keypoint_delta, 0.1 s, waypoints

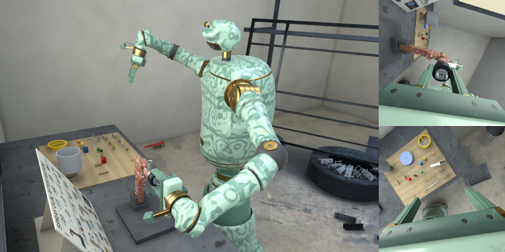R -288 353 1509, -34 94 -7, -19 0 98, 110. L -82 493 776, -52 0 85, 0 -100 0, 41. Base. Camera 708, 2 37 93, 100 -4 0

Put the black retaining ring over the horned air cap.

R499500501501500499501501499 L496499504500542500500462500
